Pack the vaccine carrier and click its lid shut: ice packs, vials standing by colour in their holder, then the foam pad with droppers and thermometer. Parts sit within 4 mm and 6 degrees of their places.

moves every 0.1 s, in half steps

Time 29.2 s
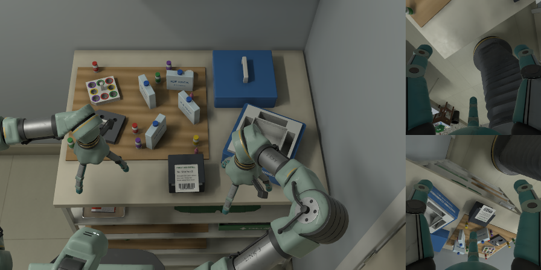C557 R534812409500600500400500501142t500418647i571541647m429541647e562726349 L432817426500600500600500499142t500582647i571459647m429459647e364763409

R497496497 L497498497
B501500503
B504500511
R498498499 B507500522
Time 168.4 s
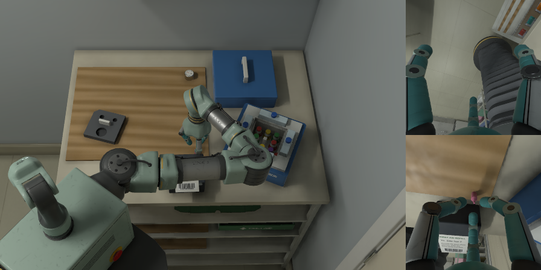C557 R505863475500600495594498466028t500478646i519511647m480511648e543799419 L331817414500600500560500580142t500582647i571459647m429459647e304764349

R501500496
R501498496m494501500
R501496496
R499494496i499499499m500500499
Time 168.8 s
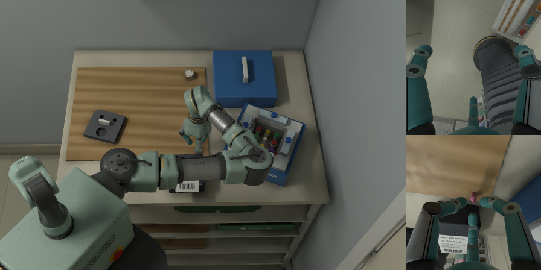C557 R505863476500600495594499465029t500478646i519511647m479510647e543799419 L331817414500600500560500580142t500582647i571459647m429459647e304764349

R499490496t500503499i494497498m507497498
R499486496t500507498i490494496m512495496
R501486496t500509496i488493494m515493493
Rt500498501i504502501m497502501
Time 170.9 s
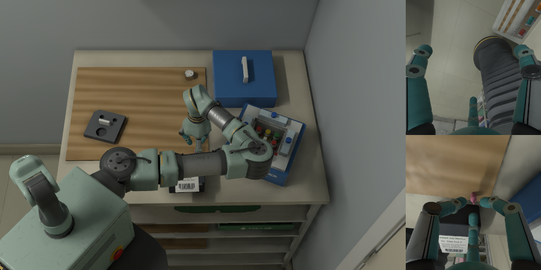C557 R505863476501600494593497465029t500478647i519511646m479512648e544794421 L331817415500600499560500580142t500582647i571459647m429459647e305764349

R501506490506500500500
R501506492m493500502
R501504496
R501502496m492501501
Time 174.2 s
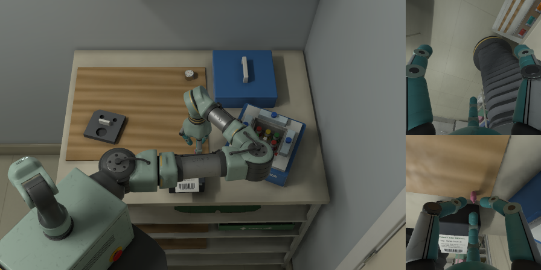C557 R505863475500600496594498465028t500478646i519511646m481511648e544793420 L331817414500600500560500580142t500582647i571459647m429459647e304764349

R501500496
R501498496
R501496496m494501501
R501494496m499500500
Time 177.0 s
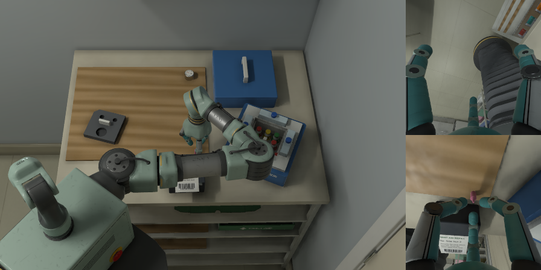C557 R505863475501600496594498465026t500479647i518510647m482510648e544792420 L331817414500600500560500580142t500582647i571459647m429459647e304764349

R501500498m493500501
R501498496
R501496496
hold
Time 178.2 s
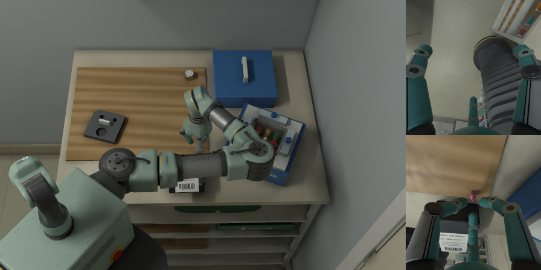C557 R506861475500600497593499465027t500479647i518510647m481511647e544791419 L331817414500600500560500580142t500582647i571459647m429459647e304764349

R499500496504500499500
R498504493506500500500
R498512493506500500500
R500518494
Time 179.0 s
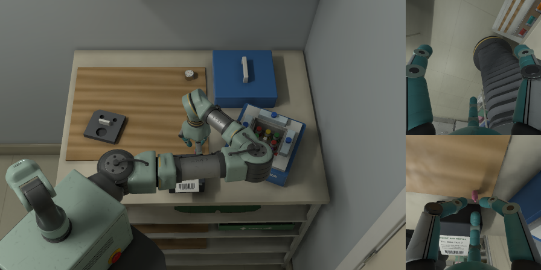C557 R504864474501600497593498465022t500479647i518510647m489512642e544792419 L330817413500600500560500580142t500582647i571459647m429459647e304764349

R506504506500500500500t500499500m491500506e499500504
Rm489501508
Rm486501508
Rm490499504
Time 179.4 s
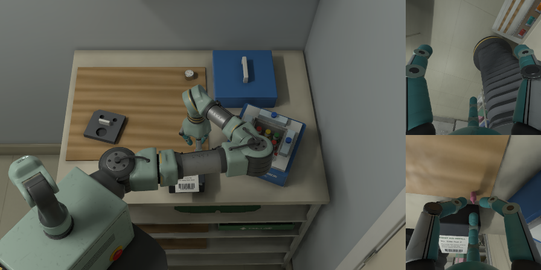C557 R505863475502600495593496465028t500478647i518510647m480511648e544791422 L331817415500600499560500580142t500582647i571459647m429459647e305764350

R501506492508500503500m494499502
hold
R500504494m495499501
R501502496m494499501
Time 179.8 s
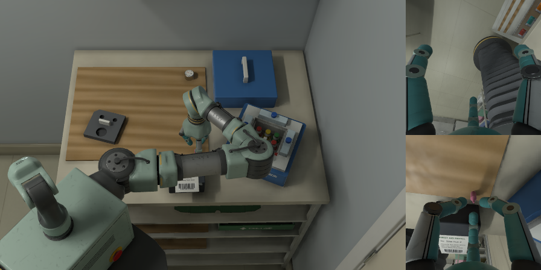C557 R505863475501600496594497465027t500478647i518510647m481511648e544791420 L331817414500600500560500580142t500582647i571459647m429459647e304764349

hold
R501500496m494500500
R501498496m495500500
R501496496
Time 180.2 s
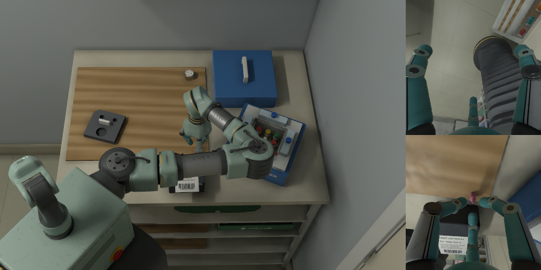C557 R506863475501600497594498465027t500478647i518510647m480510647e544791420 L331817414500600500560500580142t500582647i571459647m429459647e304764349

R499494496t500501500m496500500
R499488496m497500500
R499486496m498501500
Rm500501500
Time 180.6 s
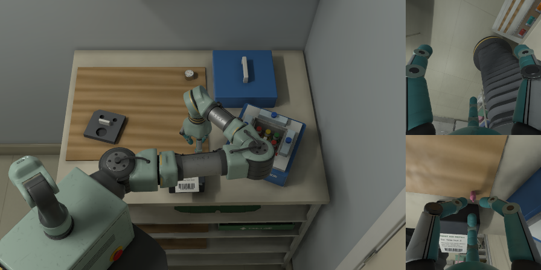C557 R505861475501600497593498465028t500479647i518510647m477510647e544790419 L331817414500600500560500580142t500582647i571459647m429459647e304764349

R501494498m503501500
R501496498m504500499
hold
hold
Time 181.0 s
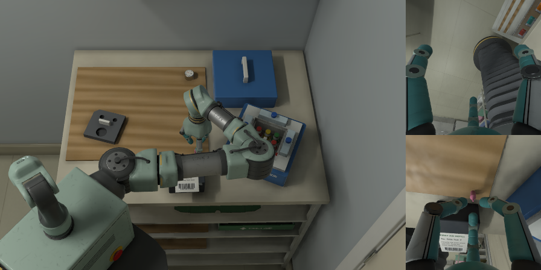C557 R505861475501600497593498465026t500479647i518510647m481510647e544790419 L331817414500600500560500580142t500582647i571459647m429459647e304764349

R501496498499478502500m501500500
R501496496497454501500e499486510
R501496496497434503500
R499498496497430503500
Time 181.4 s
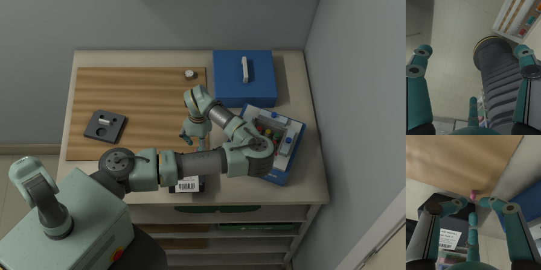C557 R505861475500600496600499491026t500479647i518510647m482511647e544788420 L331817414500600500560500580142t500582647i571459647m429459647e304764349

R499498497498430506500
R499498497498428506500e499472510
R501496496498428506500
R501496496498430506500
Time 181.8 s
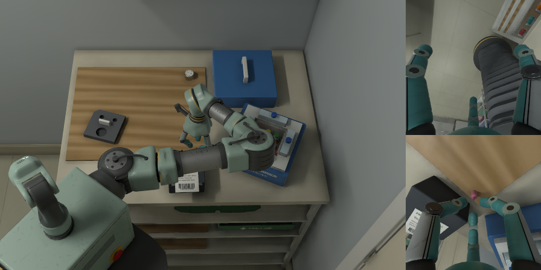C557 R505861475499600495594502533026t500479647i518510647m482511647e544783422 L331817414500600500560500580142t500582647i571459647m429459647e304764349

R501496496499452504500
Re498498506
hold
hold
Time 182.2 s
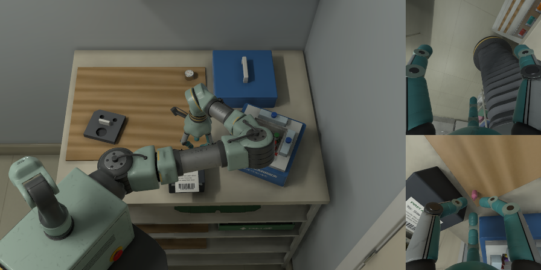C557 R505861475499600494588504548026t500479647i518510647m482511647e543781422 L331817414500600500560500580142t500582647i571459647m429459647e304764349

R501498496500500500500
hold
hold
R501500498
R501504496
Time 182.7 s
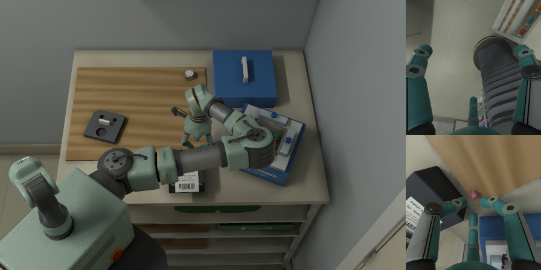C557 R505861475499600494588504548026t500479647i518510647m482511647e543781422 L331817414500600500560500580142t500582647i571459647m429459647e304764349

R501512496
R501520496
R499534497
R499544497
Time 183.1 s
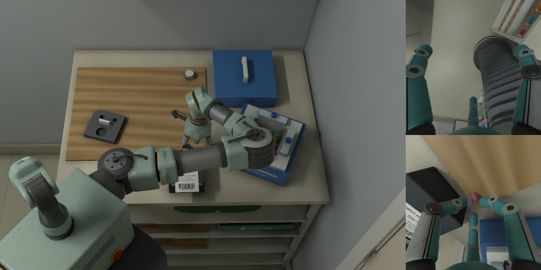C557 R505866474499600494588504548026t500479647i518510647m482511647e543782423 L331817414500600500560500580142t500582647i571459647m429459647e304764349

R501544498
R501534498e499526508
R501518498
hold
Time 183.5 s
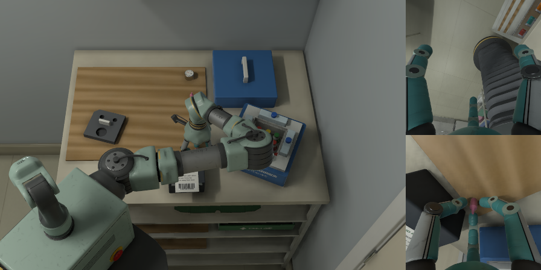C557 R505872475499600494588504548026t500479647i518510647m482511647e543786424 L331817414500600500560500580142t500582647i571459647m429459647e304764349

hold
hold
Rt500505500i495497500m504498500
hold
Rt500505500i495497500m504497500
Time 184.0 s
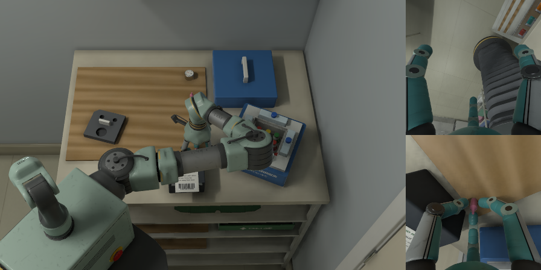C557 R505872475499600494588504548020t500483647i515509647m484509647e543787424 L331817414500600500560500580142t500582647i571459647m429459647e304764349

Rt500505500i495497500m505497500
Rt500505500i495497500
Rt500505500i495497500m505498500
Rt500502499i497498498m503499499
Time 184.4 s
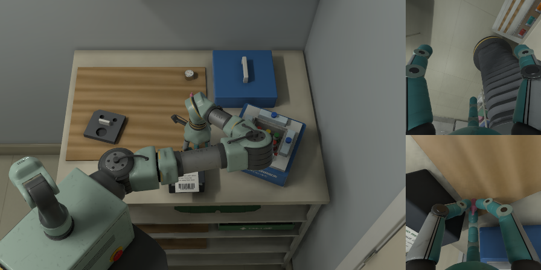C557 R505872475499600494588504548011t500487647i511507648m487507647e543787424 L331817414500600500560500580142t500582647i571459647m429459647e305764349

Rt500505497i492496495m507496496
Rt500508495i488493492m512493493
Rt500510495i487493492m513492492
hold
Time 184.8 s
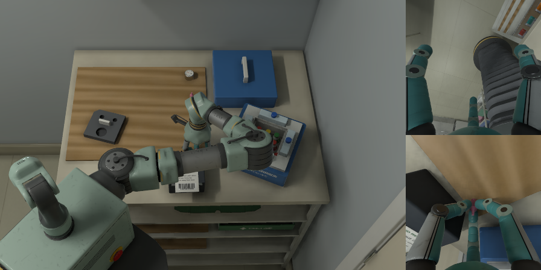C557 R505872475499600494588504548009t500488646i510506647m488507647e543787424 L331817414500600500560500580142t500582647i571459647m429459647e305764349

hold
R494482500m512493493
R484466505500504500500
R454458518502510501500
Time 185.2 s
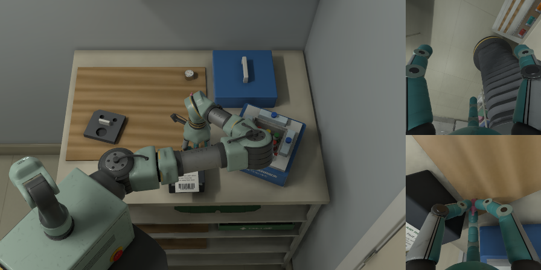C557 R505870475499600494588504547009t500488646i510506646m488506646e543786425 L331817414500600500560500580142t500582647i571459647m429459647e305764349

R422464531503518499500e484510566
R397476541503524499500e477522593
R385484546503528499500e463532608
R382490549503532499500e455530616
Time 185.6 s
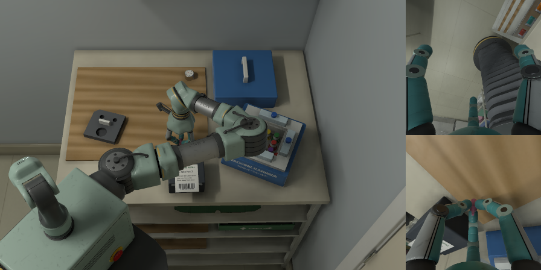C557 R489865482499600495593503536009t500488646i510506646m488506646e540788438 L331817414500600500560500580142t500582647i571459647m429459647e304764349

R380492548503536499500e443532620
R380492548503538499500e431524622
R381490546503538499500e424518618
R380490548504538499500
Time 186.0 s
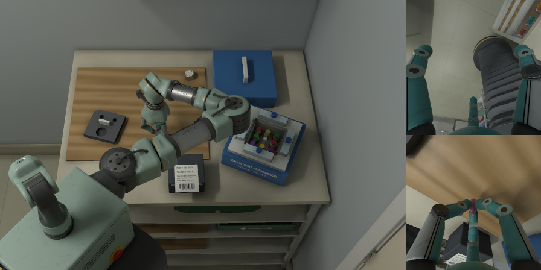C557 R468864491499600496599501515009t500488646i510506646m488506646e529792459 L331817414500600500560500580142t500582647i571459647m429459647e304764349

R380490548504538499500
R380490548504536499500
R383490547504532501500
R393492542502526501500
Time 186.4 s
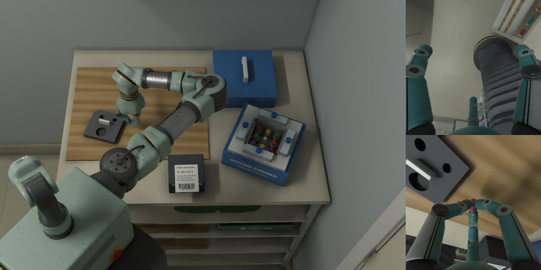C557 R447863500500600499600500493009t500488646i510506646m488506646e513791477 L331817414500600500560500580142t500582647i571459647m429459647e304764349

R406496536502522501500
R430502527502516501500
R452506517
R477506507502504501500
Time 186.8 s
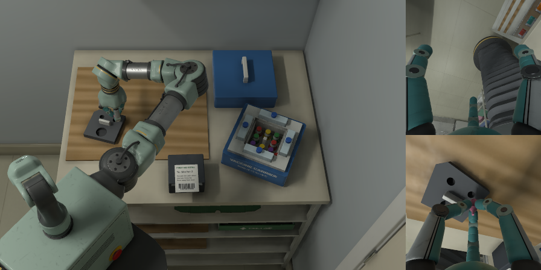C557 R433864506499600499598500482009t500488646i510506646m488506646e500789486 L331817414500600500560500580142t500582647i571459647m429459647e304764349

R491502501
hold
hold
hold
R501502498
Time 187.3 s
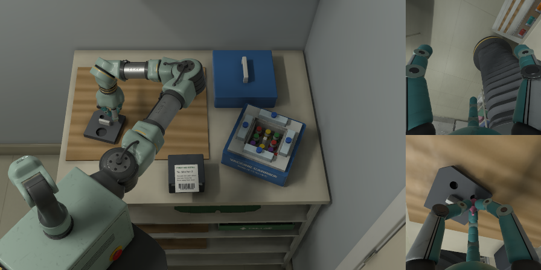C557 R432864506499600500598501482009t500488646i510506646m488506646e498789487 L331817414500600500560500580142t500582647i571459647m429459647e304764349

R500506500498500499500
R500512500
R501514498
R501516498
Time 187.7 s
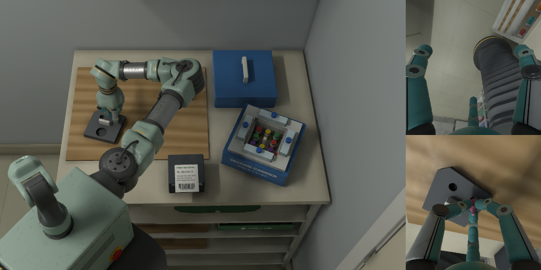C557 R432866506500600499598500482009t500488646i510506646m488506646e497789487 L331817414500600500560500580142t500582647i571459647m429459647e304764349

R501518496
R501518498
R501516498
R501510498
